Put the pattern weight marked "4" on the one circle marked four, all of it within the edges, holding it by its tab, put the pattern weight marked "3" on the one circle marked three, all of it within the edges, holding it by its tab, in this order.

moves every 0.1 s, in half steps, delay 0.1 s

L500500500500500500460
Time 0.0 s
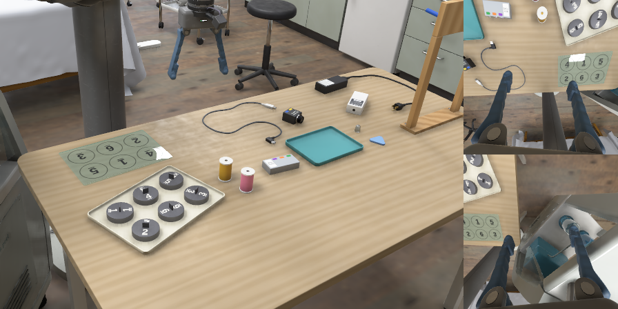C533 R379619460500600500432500426124e427572526 L488632549500600500407500463124e520573626

L497504491496504501460
L490510478491508503460
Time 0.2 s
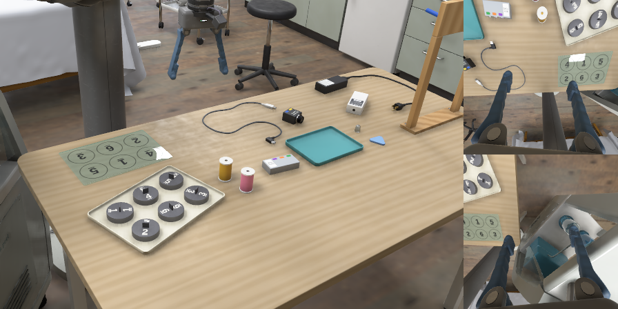C533 R379619460500600500432500426124e427572526 L488632549500600500407500463124e520573626

L479522454481516507500
L470534430474524509460
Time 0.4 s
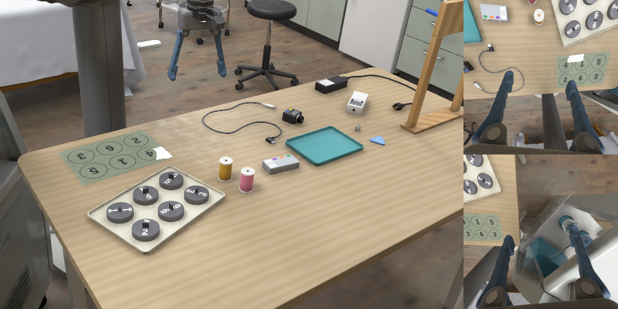C533 R379619460500600500432500426124e427572526 L487633546499600497406498466108e520574626

L461544410468528509460
L459550399464530508460
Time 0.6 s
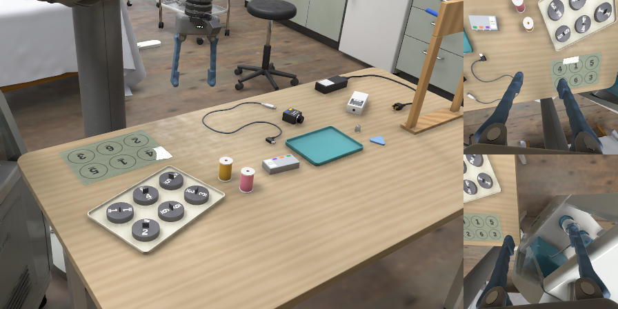C533 R379619460500600500432500426124e427572526 L485636540496599490404493473074e518579625

L455550396462528507465
L455550396461528504500
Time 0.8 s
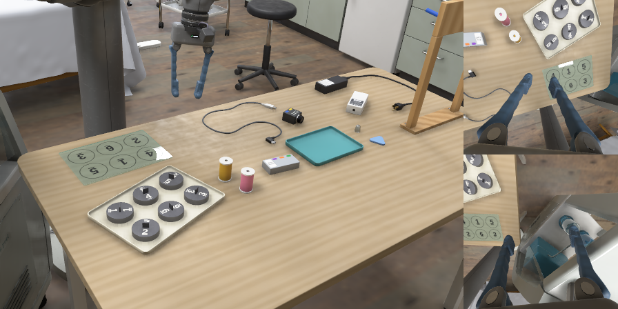C533 R379619460500600500432500426124e427572526 L481640531492598480402488483032e515585623

L455550396460528502500
L456550394458528501500
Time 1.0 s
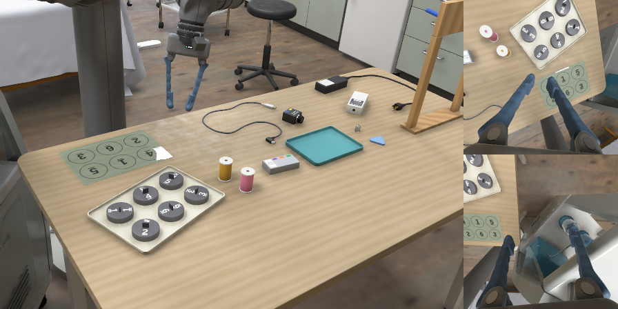C533 R379619460500600500432500426124e427572526 L477645522488595471401485492028e510591621

L456550394458528499500
L455550396458526499500
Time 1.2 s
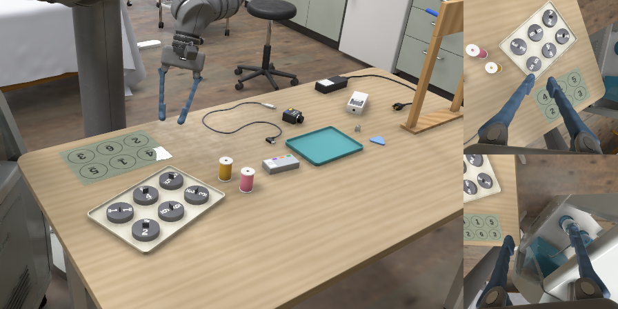C533 R379619460500600500432500426124e427572526 L473649513485591461401484503028e506597619

L457554398457526497500
L458558401457524497500
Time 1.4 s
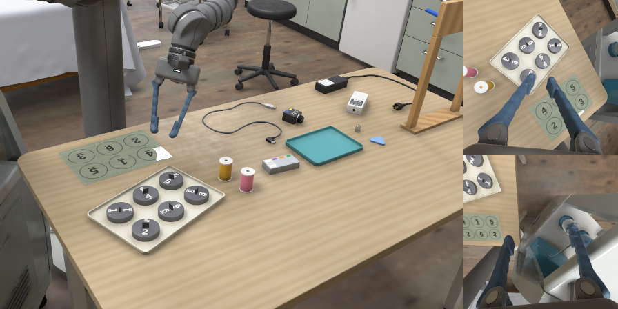C533 R379619460500600500432500426124e427572526 L469653504481586453402485513028e500601617

L462562408456524494500
L465562418456522494500
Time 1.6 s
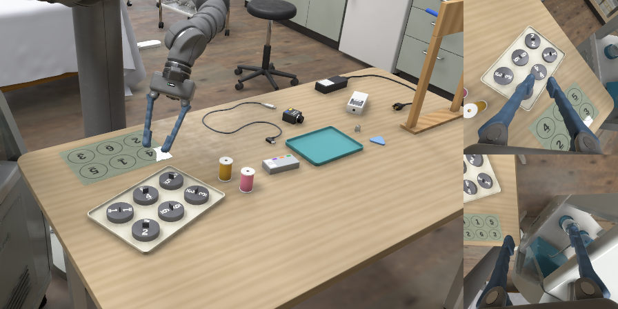C533 R379619460500600500432500426124e427572526 L466659496478580444403488522028e494605615

L474554437458518493500
L484540457464514493500
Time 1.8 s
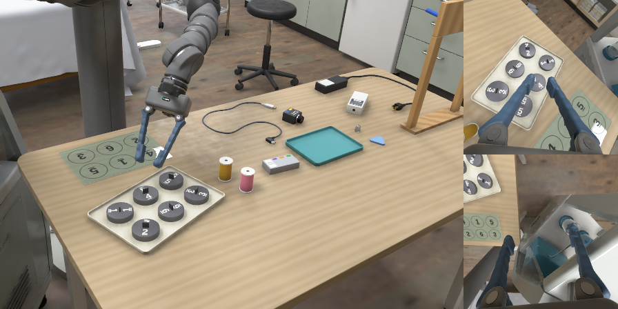C533 R379619460500600500432500426124e427572526 L463664489475573436405493530028e488608613

L493526475475508494500
hold
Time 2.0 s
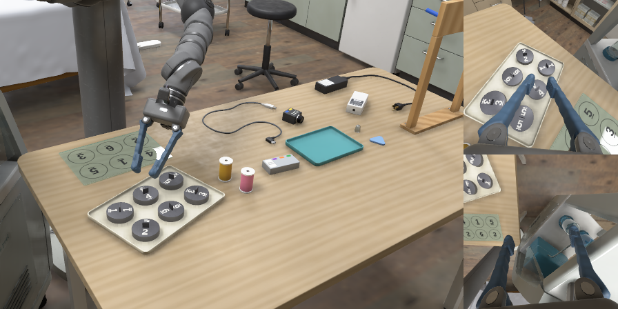C533 R379619460500600500432500426124e427572526 L461667485473567431406498534028e484610613

hold
hold
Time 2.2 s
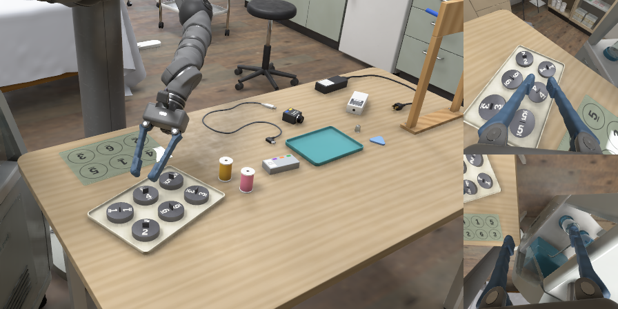C533 R379619460500600500432500426124e427572526 L461668484473564428406500535028e482612613

hold
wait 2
L500508500
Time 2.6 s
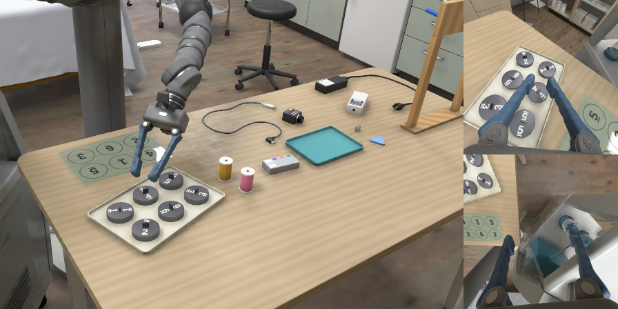C533 R379619460500600500432500426124e427572526 L461668484473564428406500535028e482612613

L498516499
L498528499500502500500
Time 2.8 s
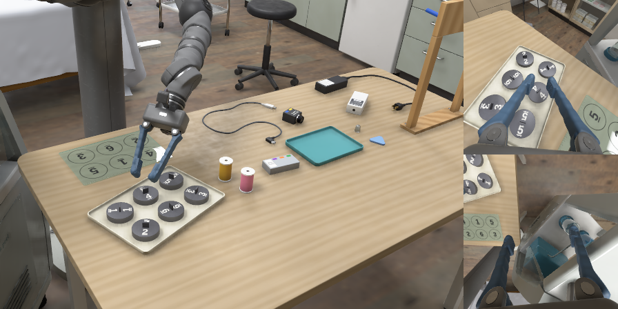C533 R379619460500600500432500426124e427572526 L462669484473564428406500535028e482612613

L498534499
L500536500
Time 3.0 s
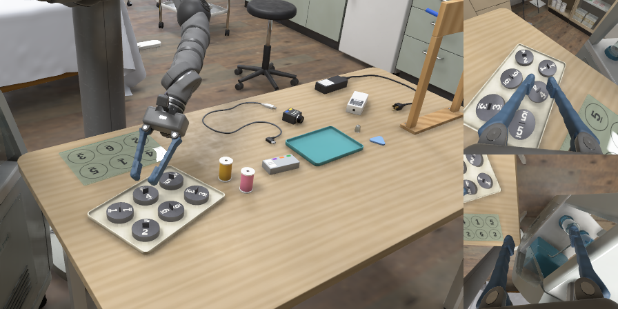C533 R379619460500600500432500426124e427572526 L461671484473564428406500535028e481612613

L499532502
L500526500
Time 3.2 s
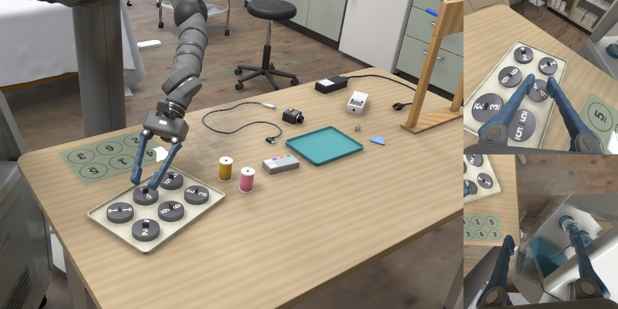C533 R379619460500600500432500426124e427572526 L461675484473564428407500536028e479613612

L498518499
L498512499e495492494
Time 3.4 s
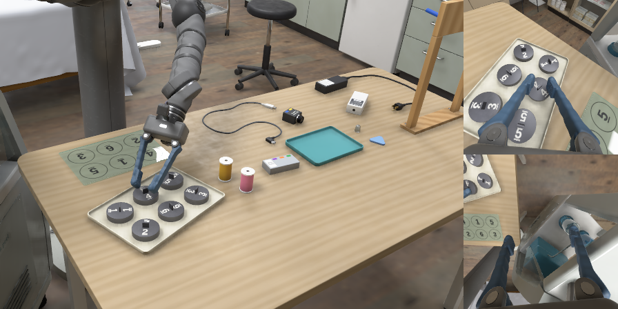C533 R379619460500600500432500426124e427572526 L461677484473564428407500536028e477613612

L502506501
hold
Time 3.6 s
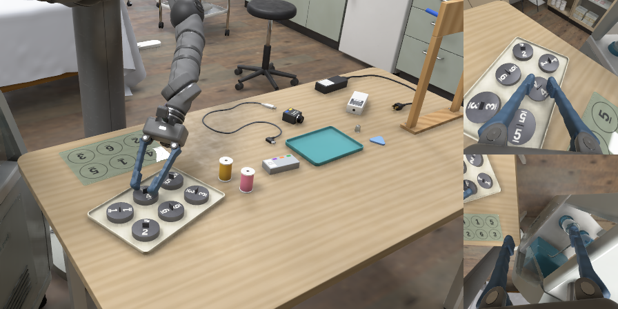C533 R379619460500600500432500426124e427572526 L461678484473564428407500536028e476613611

L502500501500500500472
hold
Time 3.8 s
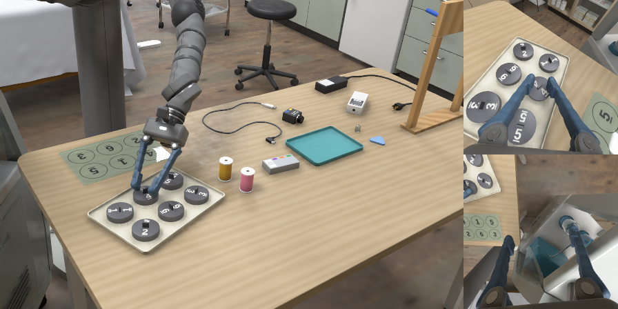C533 R379619460500600500432500426124e427572526 L461678484473564428407500536028e477612611

hold
hold
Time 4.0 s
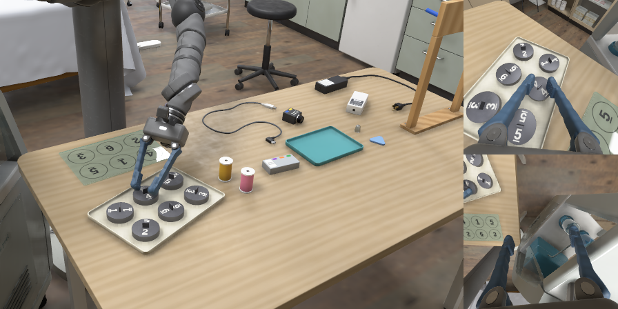C533 R379619460500600500432500426124e427572526 L461678484473564428407500536021e477612611

hold
hold
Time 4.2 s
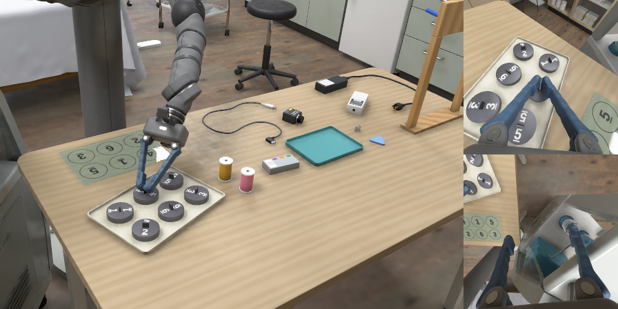C533 R379619460500600500432500426124e427572526 L461678484473564428407500536002e477612611

L500498500
L500486500
L501474498
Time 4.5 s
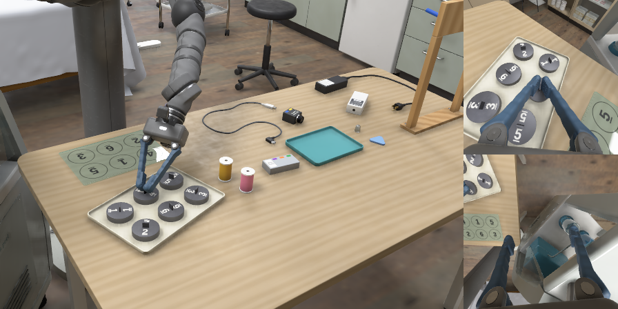C533 R379619460500600500432500426124e427572526 L461678484473564428407500536002e477612611

L501452498
L500442500
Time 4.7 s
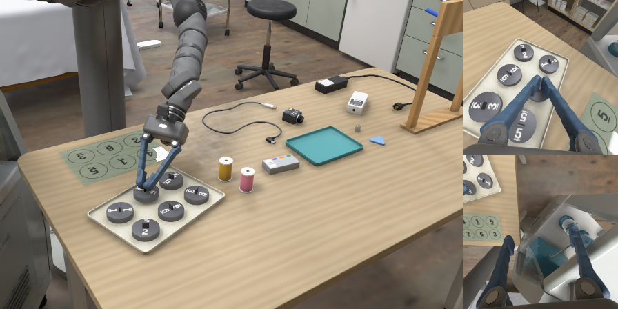C533 R379619460500600500432500426124e427572526 L461676484473564428407500536002e478612612

L499444502
L499458502
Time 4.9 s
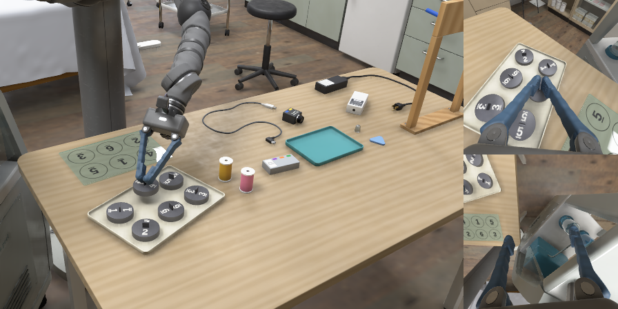C533 R379619460500600500432500426124e427572526 L461670484473564428406500535002e481611613

L500476500
hold
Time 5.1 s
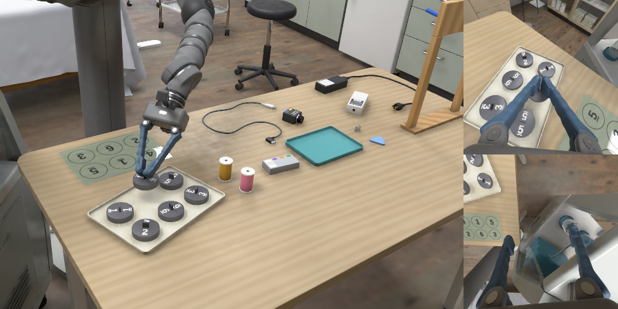C533 R379619460500600500432500426124e427572526 L461667484473564428407500536002e484611613

hold
hold
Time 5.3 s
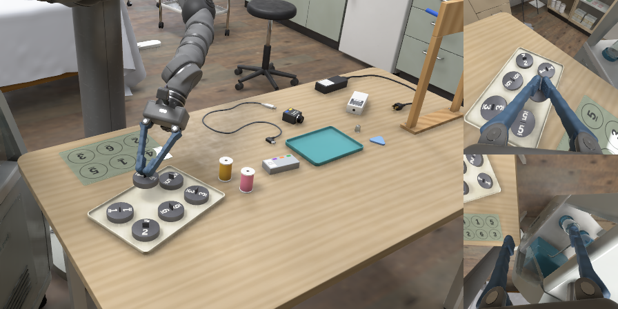C533 R379619460500600500432500426124e427572526 L461666484473564428407500536002e484611613

L498498512
L497498529
L495498557
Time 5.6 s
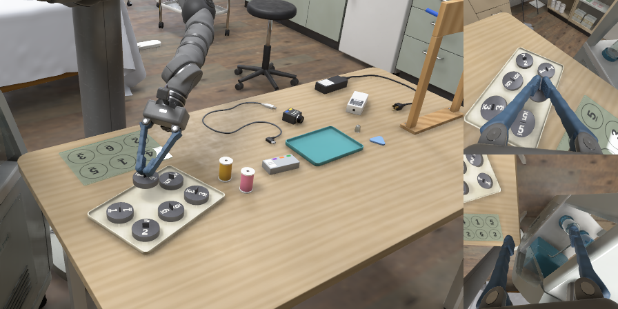C533 R379619460500600500432500426124e427572526 L461666485473564428407500536002e485611614

L494500584
L491500608
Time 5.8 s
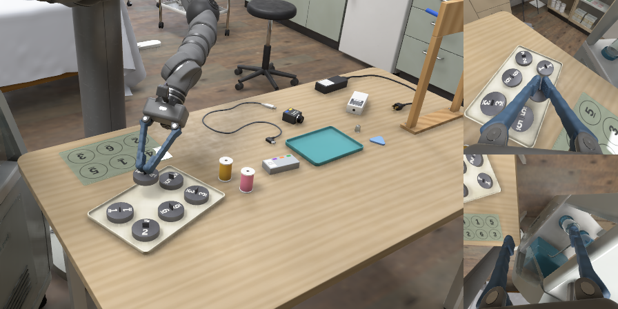C533 R379619460500600500432500426124e427572526 L461666488473564428406500535002e489613618

L489500622
L487498628
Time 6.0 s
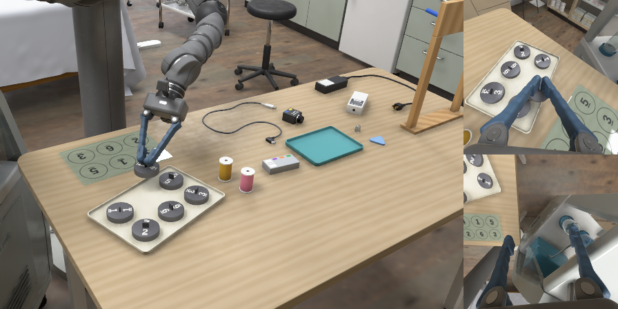C533 R379619460500600500432500426124e427572526 L460666497474564428406501535002e495618625

L487498628
L488502624501500503500
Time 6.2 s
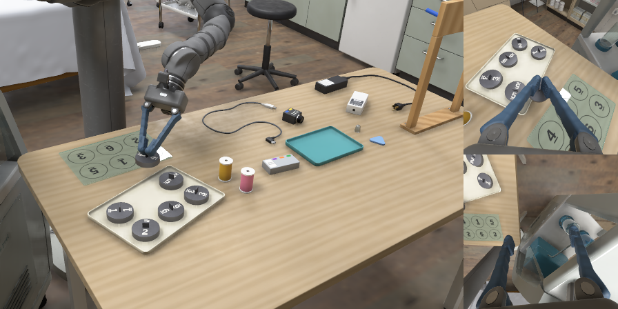C533 R379619460500600500432500426124e427572526 L459666508474564428406501535002e501623635

L489510614
L492526592
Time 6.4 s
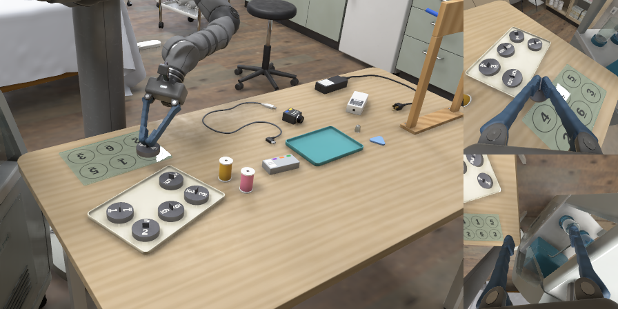C533 R379619460500600500432500426124e427572526 L458666519474564428406501535002e505626644

L494540565
L496542539
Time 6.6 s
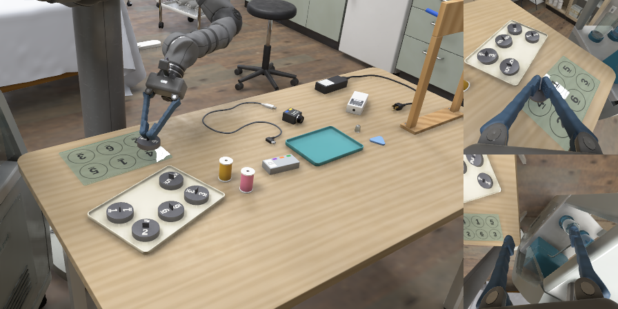C533 R379619460500600500432500426124e427572526 L457668528473564428406500535002e506629652

L498532520
L499518508
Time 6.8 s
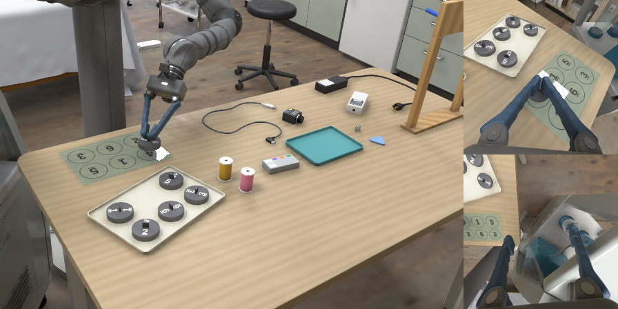C533 R379619460500600500432500426124e427572526 L457672532473564428406499535002e506631656

hold
hold
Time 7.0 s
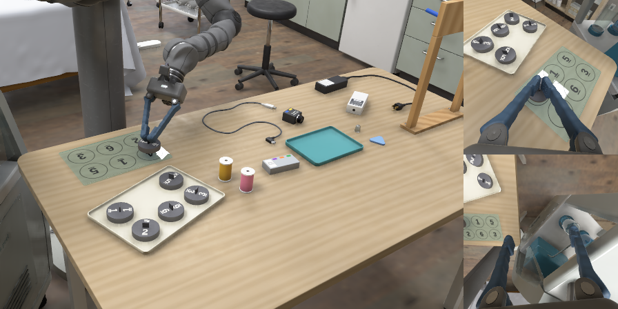C533 R379619460500600500432500426124e427572526 L457674533473564428406500535002e506632657

hold
hold
hold
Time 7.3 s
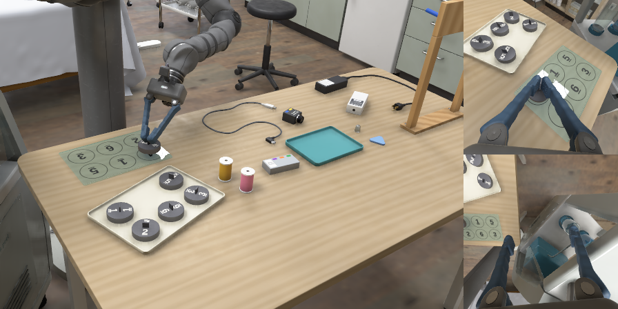C533 R379619460500600500432500426124e427572526 L457674533473564428406499535002e506632657

hold
L500504500
L501510503
L501516503
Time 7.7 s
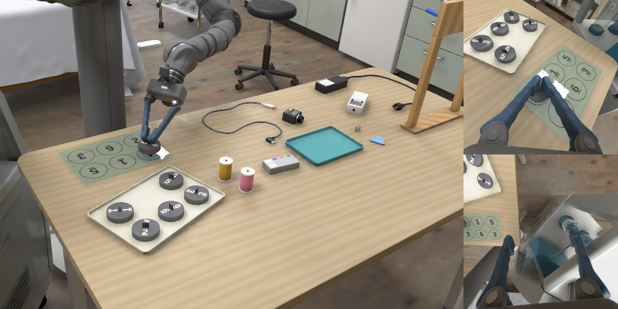C533 R379619460500600500432500426124e427572526 L457675533473564428406499535002e506632657

L501516503
L502514501
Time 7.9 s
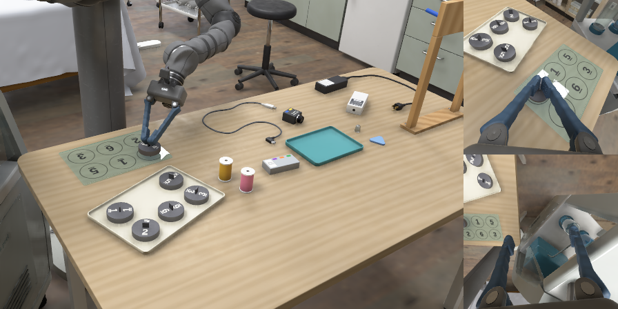C533 R379619460500600500432500426124e427572526 L457676533473564428406499535002e505633658

L500512500500500500510
L500508500500500500508
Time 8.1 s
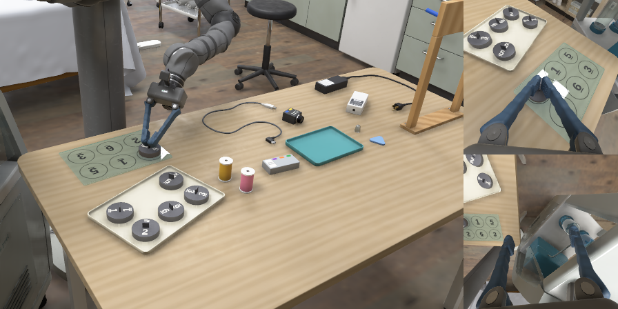C533 R379619460500600500432500426124e427572526 L457678533473564428406499535002e505633658

hold
hold
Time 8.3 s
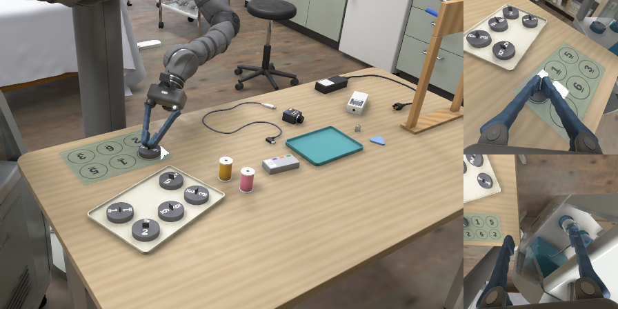C533 R379619460500600500432500426124e427572526 L457678533473564428406499535002e505633658

hold
hold
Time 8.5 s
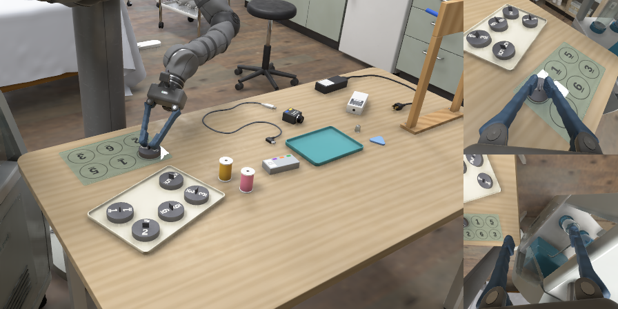C533 R379619460500600500432500426124e427572526 L457678533473564428406499535014e505633658

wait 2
L500486500
L503470499500500500514
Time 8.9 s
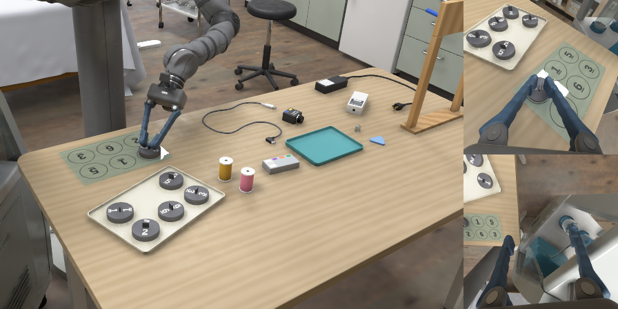C533 R379619460500600500432500426124e427572526 L457678533473564428406499535014e505633658

L510442488501496498500
L520428475501494498500
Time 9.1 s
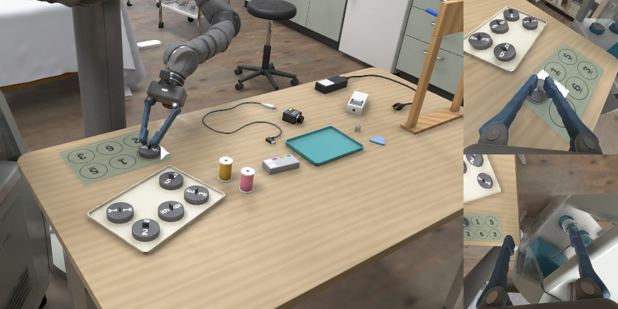C533 R379619460500600500432500426124e427572526 L457675533473564428406499535014e505633658

L538438445503490499500
L559464420504488499500
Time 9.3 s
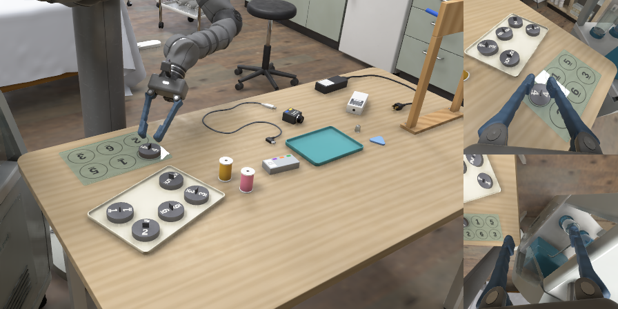C533 R379619460500600500432500426124e427572526 L459669531475565428406500533028e506631656

L571486401504486499500
L577496396503484499500
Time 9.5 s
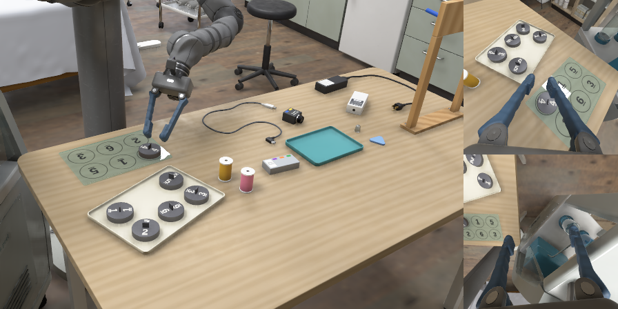C533 R379619460500600500432500426124e427572526 L465666523478566428404500529028e507628651

L577500396503484499500
L579502397503484497500
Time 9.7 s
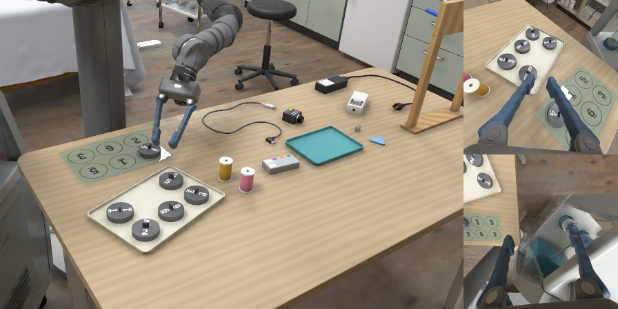C533 R379619460500600500432500426124e427572526 L471666514481566428403500525028e506625644

L579504397503486497500
L576506400503486497500
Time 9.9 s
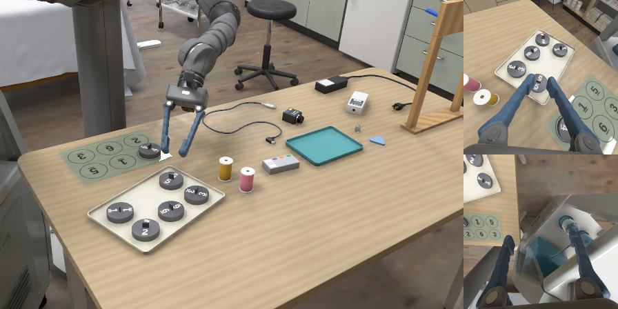C533 R379619460500600500432500426124e427572526 L478666505485567428402500521028e504621637

L568510410503484499500
L557512426503484499500
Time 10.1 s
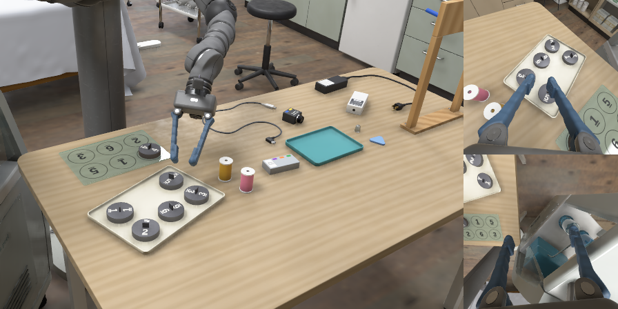C533 R379619460500600500432500426124e427572526 L485667497487568428401500517028e501617629

L542514446503486499500
L528512465503488497500
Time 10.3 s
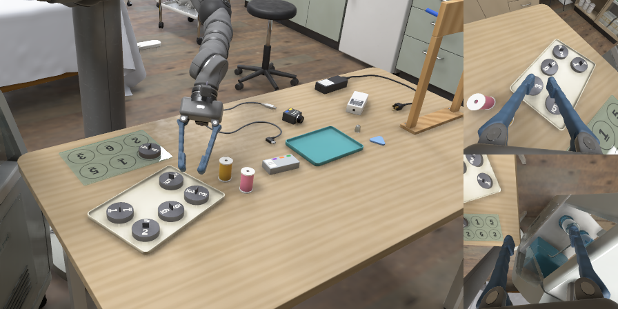C533 R379619460500600500432500426124e427572526 L489667490491569428401500513028e496612622

L514510481
hold
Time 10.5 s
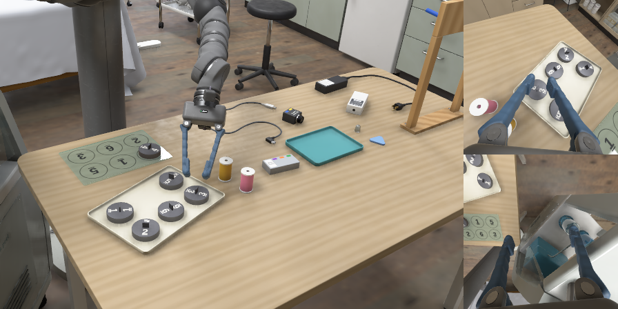C533 R379619460500600500432500426124e427572526 L492668488493570429400500510028e492610617

hold
hold
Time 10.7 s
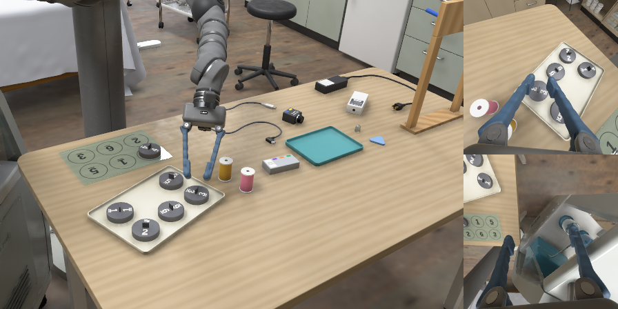C533 R379619460500600500432500426124e427572526 L492669487494570429400501509028e491609616

L500500500
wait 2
L500506500
L500514500499498502500
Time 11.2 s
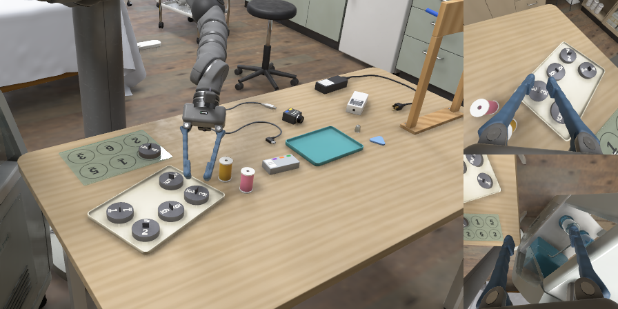C533 R379619460500600500432500426124e427572526 L492669487494570429400501508028e491609616

L497526501
L498532499
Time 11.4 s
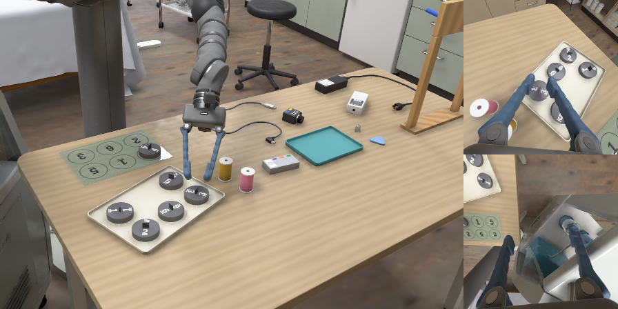C533 R379619460500600500432500426124e427572526 L492670487495570429400501508028e491609616

L498534499
L498532499
